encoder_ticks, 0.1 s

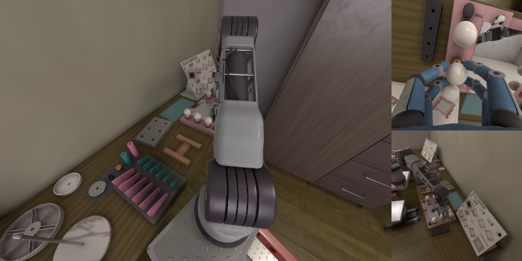R joints 51 56 60 0 64 -166, 765 -570 99, 0 0 -100, -42 91 0, 25, tips 18 -20 146, 18 20 146, -18 20 146, -18 -20 146. Torso joints 318. Base. Camera 296 132 571, 49 -50 -72, -71 -70 0
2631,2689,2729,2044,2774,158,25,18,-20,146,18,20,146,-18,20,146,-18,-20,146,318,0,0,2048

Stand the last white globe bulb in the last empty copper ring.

2637,2685,2743,2064,2755,143,9,18,-10,143,19,7,142,-17,6,141,-17,-8,142,318,0,0,2048
